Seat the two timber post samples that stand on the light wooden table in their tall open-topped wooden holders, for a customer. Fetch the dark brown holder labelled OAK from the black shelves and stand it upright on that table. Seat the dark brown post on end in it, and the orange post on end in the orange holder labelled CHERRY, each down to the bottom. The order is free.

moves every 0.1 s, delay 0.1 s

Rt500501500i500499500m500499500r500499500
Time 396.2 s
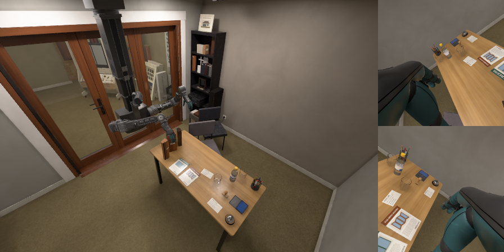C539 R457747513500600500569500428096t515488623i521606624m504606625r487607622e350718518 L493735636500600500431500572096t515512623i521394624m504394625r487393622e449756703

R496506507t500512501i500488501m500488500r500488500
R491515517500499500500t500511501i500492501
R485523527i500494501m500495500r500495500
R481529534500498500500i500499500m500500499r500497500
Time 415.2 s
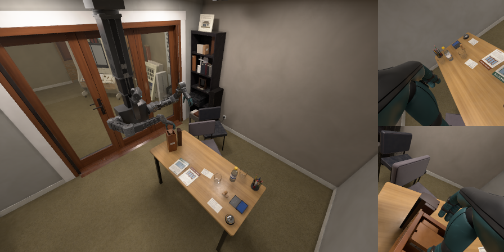C539 R445781593500600500592500540058t515510625i521583625m504583625r488583622e359727516 L493721636500600500431500572096t515512623i521394624m504394625r487393622e449743703

R500480500e500479500 L500479500e500480500
R500479500e500479500 L500479500e500480500
R500478500e500479500 L500479500e500479500
R500479500e501479500 L500479500e500479500
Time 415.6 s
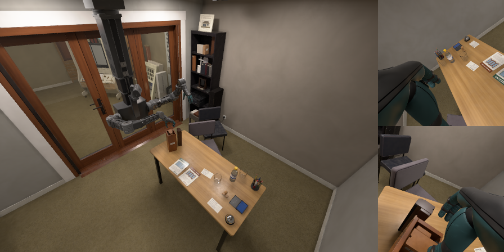C539 R445772593500600500592500540057t515511625i521583625m504583625r488583622e359718516 L493712636500600500431500572096t515512623i521394624m504394625r487393622e449733703

R500479500e501478500 L500479500e500479500
R500478500e501477501 L500478500e500478500
R500477500e500477501 L500477500e500477500
R500479500e500480501 L500479500e500479500
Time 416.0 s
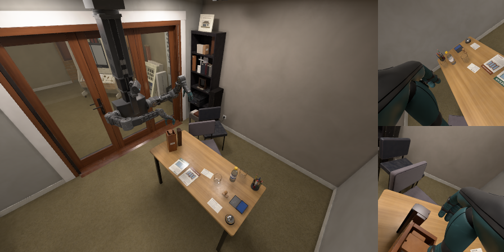C539 R445763593500600500592500540057t515511625i521583625m504583625r488583622e359709516 L493703636500600500431500572096t515512623i521394624m504394625r487393622e449724703

R500482500e500483500 L500482500e500482500
R500483500e501483500 L500484500e500484500
R500480500e501480500 L500480500e500480500
R500477500e500477500 L500476500e500477500
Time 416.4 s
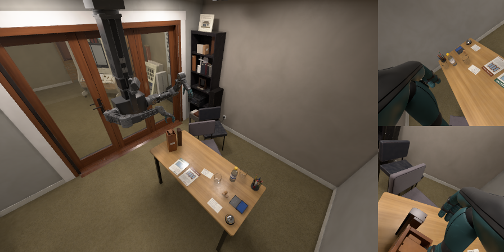C539 R445755593500600500592500540057t515511625i521583625m504583625r488583622e359701516 L493695636500600501431500572096t515512623i521394624m504394625r487393622e449716703

R500477500e500477501 L500477500e500477500
R500481500e500480500 L500481500e500481500
R500480500e501480500 L500480500e500480500
R500477500e501478500 L500477500e500477500
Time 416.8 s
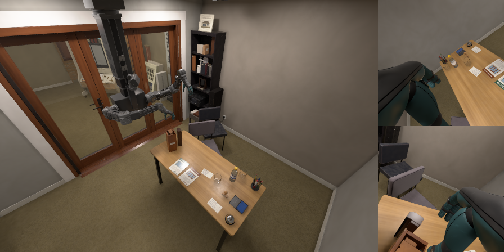C539 R445746593500600500592500540057t515511625i521583625m504583625r488583622e359692516 L493686636500600501431500572096t515512623i521394624m504394625r487393622e449707703

R500476500e500476500 L500476500e500476500
R500477500e500476501 L500477500e500477500
R500480500e500479501 L500480500e500480500
R500481500e500482500 L500482500e500482500
